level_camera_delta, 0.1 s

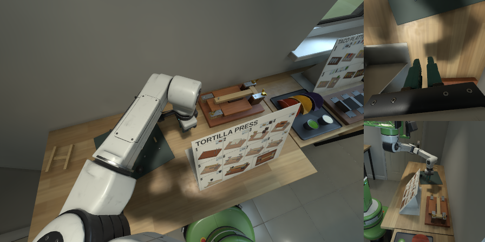R 9 476 212, 0 100 0, -44 0 90, 16. Base. Head -17 63. Camera 620, 0 89 45, 100 0 0

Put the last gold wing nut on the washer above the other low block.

R451502475500474500500 B500500500 E501500
